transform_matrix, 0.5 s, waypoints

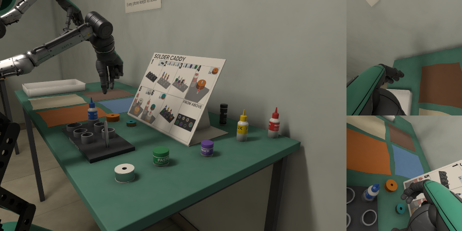R 207 -451 169, 0 0 -100, 92 38 0, 58, tips 15 10 124, 23 83 125, 7 83 125, -10 40 66, -21 40 59. L 598 -17 378, 0 0 -100, -100 0 0, 96, tips 15 12 123, 21 -106 124, 4 -106 125, -13 -107 122, -28 -104 102. Base. Camera -495 -940 334, 90 32 -30, 34 -94 0
right matrix: -0.380 0.925 0.003 0.207 0.925 0.380 -0.002 -0.451 -0.003 0.002 -1.000 0.169; gripper: 0.058; thumb: 0.015 0.010 0.124; index: 0.023 0.083 0.125; middle: 0.007 0.083 0.125; ring: -0.010 0.040 0.066; little: -0.021 0.040 0.059
left matrix: -0.001 -1.000 0.003 0.598 -1.000 0.001 -0.003 -0.017 0.003 -0.003 -1.000 0.378; gripper: 0.096; thumb: 0.015 0.012 0.123; index: 0.021 -0.106 0.124; middle: 0.004 -0.106 0.125; ring: -0.013 -0.107 0.122; little: -0.028 -0.104 0.102
base: 0.000 0.000 0.000

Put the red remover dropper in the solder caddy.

right matrix: -0.380 0.925 0.006 0.205 0.925 0.380 0.000 -0.453 -0.002 0.005 -1.000 0.169
left matrix: -0.001 -1.000 0.006 0.596 -1.000 0.001 0.000 -0.020 0.000 -0.006 -1.000 0.379
base: -0.041 -0.047 0.052
